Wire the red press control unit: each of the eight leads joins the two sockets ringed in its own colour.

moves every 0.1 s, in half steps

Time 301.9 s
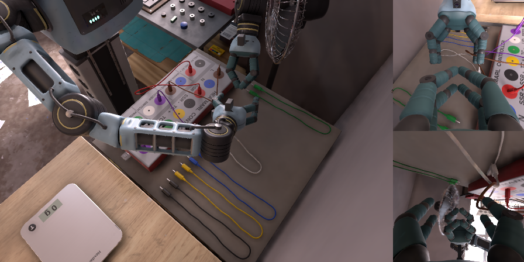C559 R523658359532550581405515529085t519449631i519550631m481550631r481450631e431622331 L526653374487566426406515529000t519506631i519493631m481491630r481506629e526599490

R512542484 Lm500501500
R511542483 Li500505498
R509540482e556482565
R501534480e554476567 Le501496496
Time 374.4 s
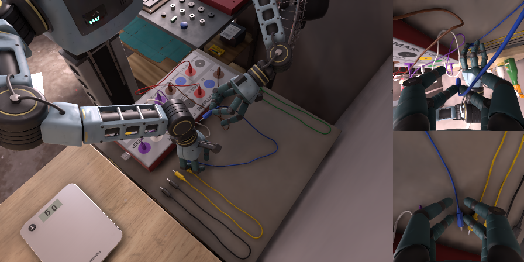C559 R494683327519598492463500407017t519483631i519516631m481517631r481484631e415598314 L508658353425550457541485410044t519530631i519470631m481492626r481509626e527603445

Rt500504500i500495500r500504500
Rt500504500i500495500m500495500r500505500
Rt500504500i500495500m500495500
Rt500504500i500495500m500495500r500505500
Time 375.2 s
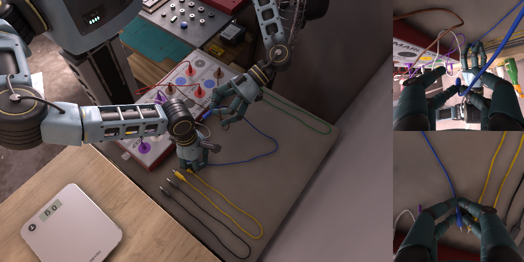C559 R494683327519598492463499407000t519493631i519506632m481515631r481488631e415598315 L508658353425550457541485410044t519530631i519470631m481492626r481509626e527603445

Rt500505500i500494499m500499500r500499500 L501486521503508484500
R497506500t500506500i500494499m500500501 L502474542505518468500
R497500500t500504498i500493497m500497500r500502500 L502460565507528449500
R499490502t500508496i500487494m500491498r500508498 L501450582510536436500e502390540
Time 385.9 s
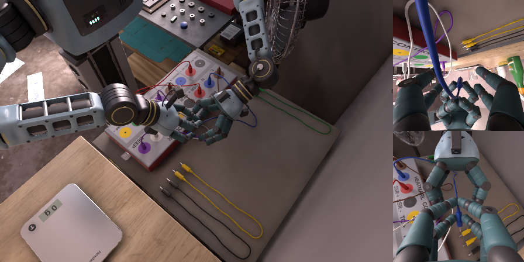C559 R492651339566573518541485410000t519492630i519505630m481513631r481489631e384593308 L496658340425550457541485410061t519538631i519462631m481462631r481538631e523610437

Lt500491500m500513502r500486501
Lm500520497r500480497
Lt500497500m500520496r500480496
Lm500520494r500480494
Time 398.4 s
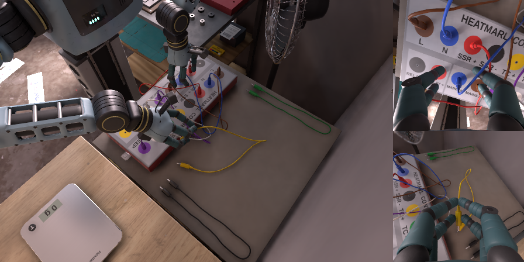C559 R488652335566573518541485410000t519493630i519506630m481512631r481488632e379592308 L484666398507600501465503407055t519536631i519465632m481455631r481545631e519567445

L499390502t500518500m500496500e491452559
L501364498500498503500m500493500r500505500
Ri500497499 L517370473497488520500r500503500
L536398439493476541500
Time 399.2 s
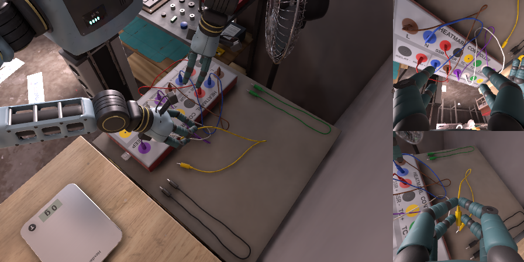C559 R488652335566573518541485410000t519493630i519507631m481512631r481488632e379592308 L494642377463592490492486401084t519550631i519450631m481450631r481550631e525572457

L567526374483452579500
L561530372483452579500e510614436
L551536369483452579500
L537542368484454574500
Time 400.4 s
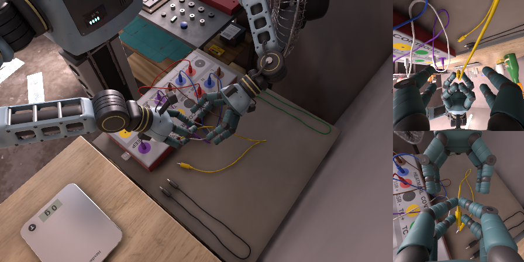C559 R488652335566573518541485410000t519493630i519507631m481512631r481488632e379592308 L500653341425550457541485410085t519550631i519450631m481450631r481550631e523605436

hold
hold
hold
L479514491t500496500i500504500m500506501r500496500
L461528479t500489500i500511500r500489500
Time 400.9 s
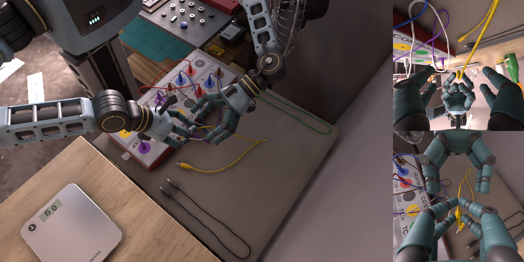C559 R488652335566573518541485410000t519493630i519507631m481512631r481488632e379592308 L500653341425550457541485410085t519550631i519450631m481450631r481550631e523605436

L453532475m500506501
L459526480t500496500i500504500m500505500r500496500
L476514491t500497500i500504500r500497500
L488506498m500504500
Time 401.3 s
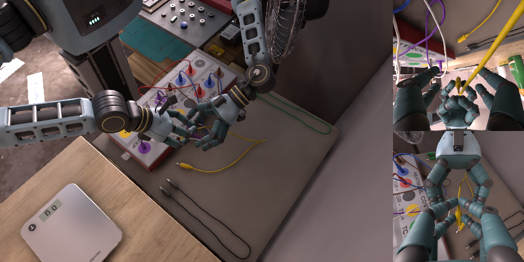C559 R488652335566573518541485410000t519493630i519507631m481512631r481488632e379592308 L493658336425550458541485410066t519541631i519459631m481457631r481541631e520608432

Lt500499500i500501500m500501500r500499500
Lt500493499i500510499m500510499r500489499
Lt500500499i500501500m500503500r500499500
Lt500501500m500501500
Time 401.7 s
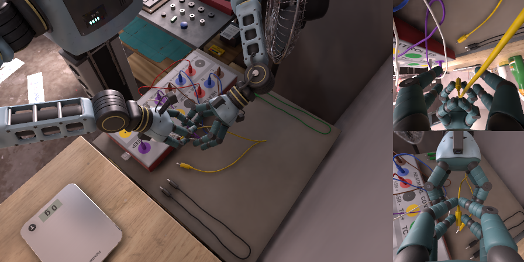C559 R488652335566573518541485410000t519493630i519507631m481512631r481488632e379592308 L493658336425550457541485410056t519536631i519464631m481462631r481536631e520608432

hold
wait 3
L499498504
L499496504
hold
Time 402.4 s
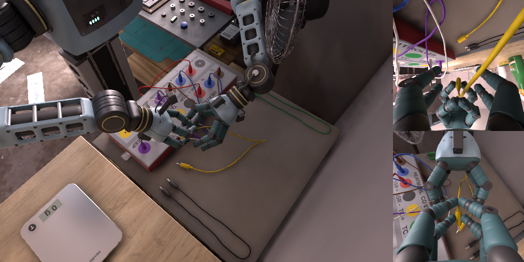C559 R488652335566573518541485410000t519493630i519507631m481512631r481488632e379592308 L493658336425550457541485410061t519539631i519462631m481461631r481539631e520608432

hold
L498498503
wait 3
Lt500491500i500509500m500516500r500484500
Lm500515501r500485501
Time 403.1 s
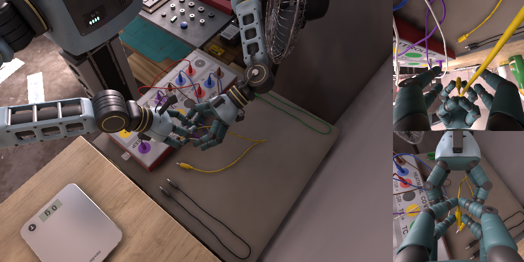C559 R488652335566573518541485410000t519493630i519507631m481512631r481488632e379592308 L493658336425550457541485410058t519537631i519463632m481464631r481536632e521608433

Lm500520497r500480497
Lm500520495r500480495
Lm500520494r500480494
Lm500519492r500481492
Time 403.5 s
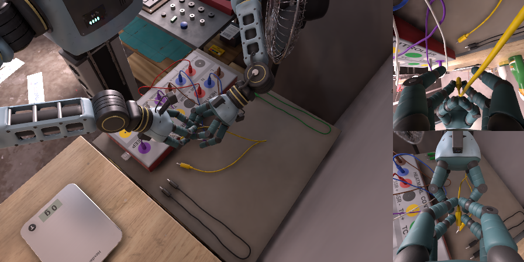C559 R488652335566573518541485410000t519493630i519507631m481512631r481488632e379592308 L493658336425550457541485410044t519530631i519470632m481488628r481512628e521608432

Rt500503500i500496499 Lm500518491r500482491
Lm500517490r500483490
Rt500503499i500496498 Lm500517490r500483490
Rt500502499i500496498
hold
Rt500502499
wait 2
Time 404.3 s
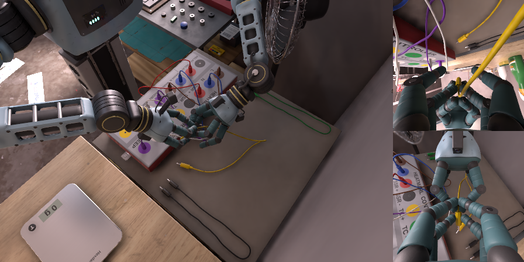C559 R488652335566573518541485410000t519494631i519506631m481512631r481488632e379592308 L493658336425550457541485410044t519530631i519470631m481492626r481509627e520608432

R488486498t500501499i500498499m500495498r500506498
R477474497500502503500t500496500i500503500m500499499r500501499
R466462488501508506500t500491500i500509500m500504499r500497499
R467464484503518512500t500490500i500511500m500507500r500493500 L501498506
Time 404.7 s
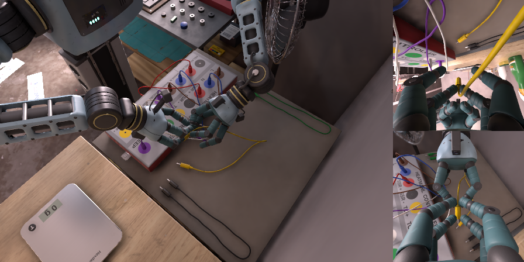C559 R485648334565574517540485410004t519490631i519509631m481511630r481489631e376592309 L493658336425550457541485410044t519530631i519470631m481492626r481509627e521608433

R490490477506536525500i500508500 L514492521
R519522469510554539500 L528486538
R543550468510566549500e622468498 L543480552
R555564467510572552500e646474507 L546480555
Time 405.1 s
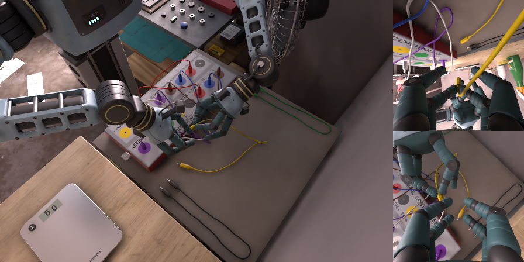C559 R487652328551586504513497401018t519483631i519517631m481517631r481483631e383588308 L498656342425550457541485410044t519530631i519470631m481492626r481509627e523607437

R557576467509574553500e653488517 L532484541
R553588466508572550500e650508528
R540598473507558542500e627530530
R528604481505540529500e600544529
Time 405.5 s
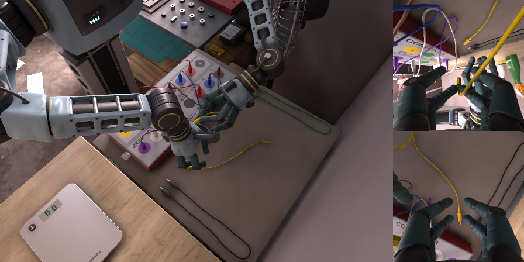C559 R495667322524597495476501403019t519482631i519517631m481517631r481483631e407588312 L501655346425550457541485410044t519530631i519470631m481492626r481509627e525605441

R512594492503522515500e563542520 L499498502
R504576498e538536513
R499548502e516526505
hold
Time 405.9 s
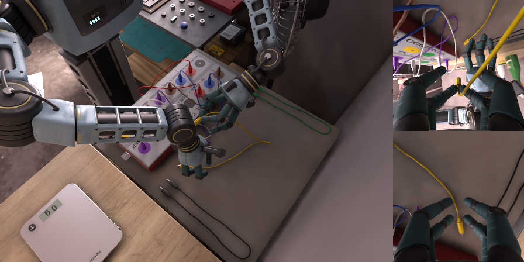C559 R496679321519598494469500405019t519482631i519517631m481517631r481483631e415594314 L501655346425550457541485410044t519530631i519470631m481492626r481509627e525605441

R499508502498500499500
hold
hold
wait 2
R497498500
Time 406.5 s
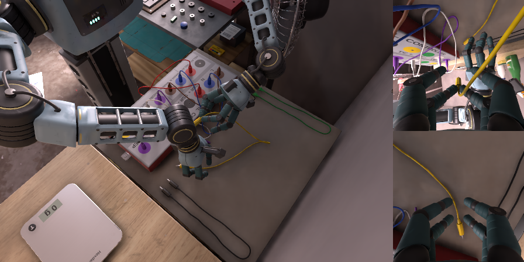C559 R496679321520598494469500405019t519482631i519517631m481517631r481483631e415595314 L501655346425550457541485410044t519530631i519470631m481492626r481509627e525606441

R497496500 L496498502
hold
hold
hold
R497502507500480500500
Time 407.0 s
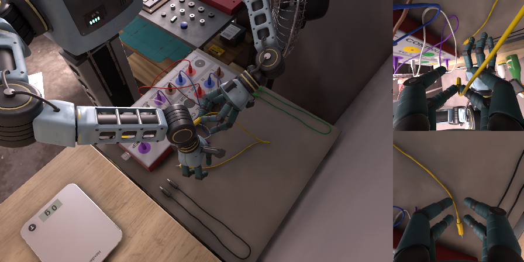C559 R496679321520598494469500405019t519482631i519517631m481517631r481483631e415595314 L501655346425550457541485410044t519530631i519470631m481492626r481509627e525605441

R494506513500462500500
R494512513500462500500
R494518508
R485516506
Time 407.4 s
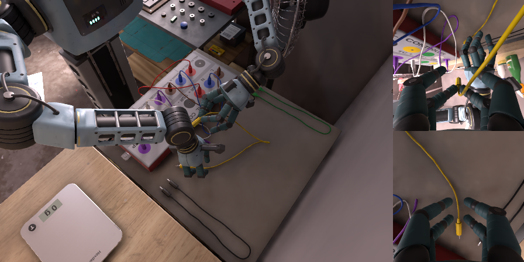C559 R495680323520598497486500401019t519482631i519517631m481517631r481483631e414596314 L501655346425550457541485410044t519530631i519470631m481492626r481509627e525605441

R472512506
R464506507
R461502507
R469504506
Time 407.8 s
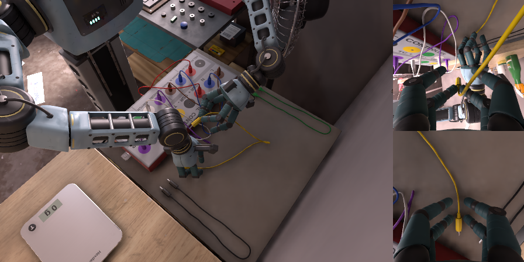C559 R490683324521598497488500401019t519482631i519517631m481517631r481483631e410596312 L501655346425550457541485410044t519530631i519470631m481492626r481509627e525605441

R479508504
R489510504
hold
Rm500500501
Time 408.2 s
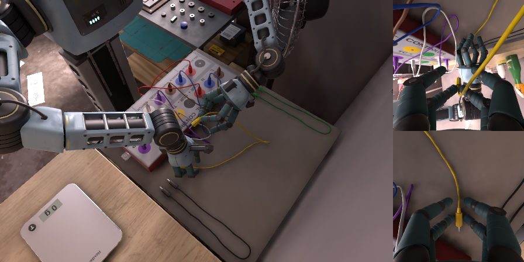C559 R488683324521598497488500401019t519482631i519517631m481517630r481484630e409596312 L501654346425550457541485410044t519530631i519470631m481492626r481509627e525605441

hold
Rr500499501
hold
Rt500504500i500496500m500496500r500504500
hold
R494508501t500504500m500495500r500505500
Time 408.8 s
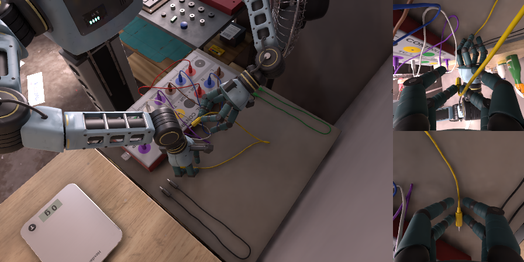C559 R488683324520598497488500401012t519486631i519514631m481516631r481485631e409596312 L500654346425550457541485410044t519530631i519470631m481492626r481509627e525606441

Rt500504500i500496500m500495500r500504500
Rt500504500i500496500m500495500r500504500
Rt500504500i500496500m500499500r500505500
Rt500504500i500496500m500501500r500505500
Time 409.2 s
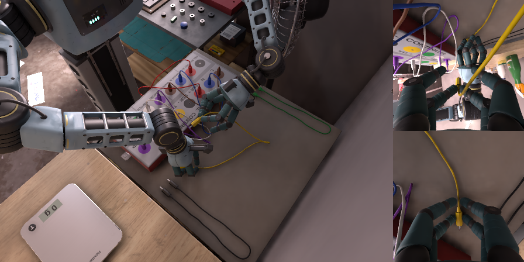C559 R488683324520598497488500401004t519490631i519510631m481515631r481488631e409596312 L500654346425550457541485410044t519530631i519470631m481492626r481509627e525606441

Rt500504501i500496501r500501500
R497508500t500504501i500496501r500499500
Rt500504500i500496500
Rt500502498i500496497m500495498r500506498 L495494506502504491500
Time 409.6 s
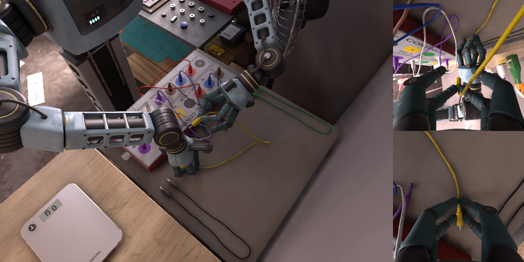C559 R488683324520598497488500401000t519494632i519507632m481515631r481488631e409596312 L500655346425550457541485410044t519530631i519470631m481492626r481509627e525606441

Ri500496497 L489484517506510477500
R497502500 L479470529509518456500
R497494500t500503499i500496498m500494499r500506499 L469456539515526440500
R504480498r500506499 L461448546516532428500e487372494
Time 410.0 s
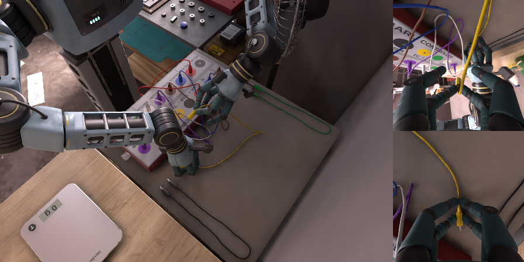C559 R488683324520598498488500401000t519494630i519507630m481514630r481490631e409596312 L498651350433566466530482406044t519530631i519470631m481492626r481509627e526596443

R515462497 L457446550518534423500e470360486
R524438502498494493500 L455446553520534421500
R528412510498482483500 L453448555521534419500
R518400519497468469500e455464489 L453458555521534419500
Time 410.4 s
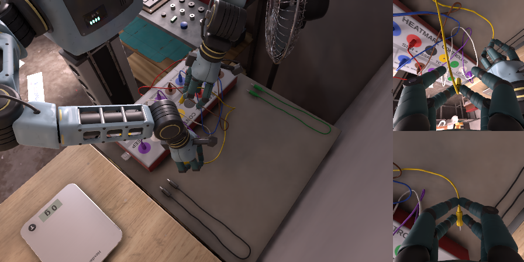C559 R491675324524597498491500400000t519494631i519507630m481514631r481490631e408593312 L492643358464592484504485401044t519530631i519470631m481492626r481509627e520573441

R500402528495452455500 L450476552521534419500
R481412536493442445500 L457512545518528433500
R470422540492438440500 L469554532512520453500
R469434539492440443500 L485588516507510475500
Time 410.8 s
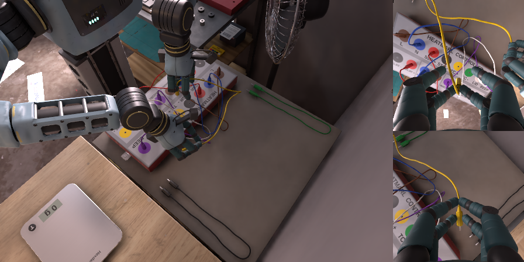C559 R490658330553585507524493403000t519494631i519507630m481514631r481490631e392589309 L485645366503600498483498401044t519530631i519470631m481492626r481509627e508559434

R473446534494448449500 L494604508
R483462525496462463500 L496596502
R490480515 L490576500
R495492509t500502499 L487550497
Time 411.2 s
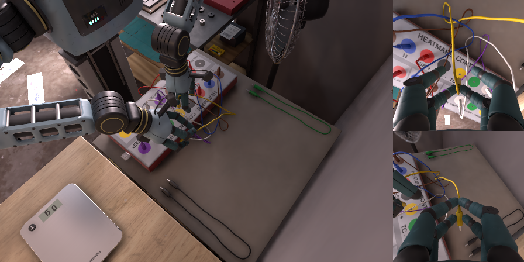C559 R487651334566573517541485410000t519494631i519507630m481514631r481490631e379592308 L484660366506600499483500402044t519530631i519470631m481492626r481509627e507564427

hold
L494508501
hold
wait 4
R501500506 L500500503
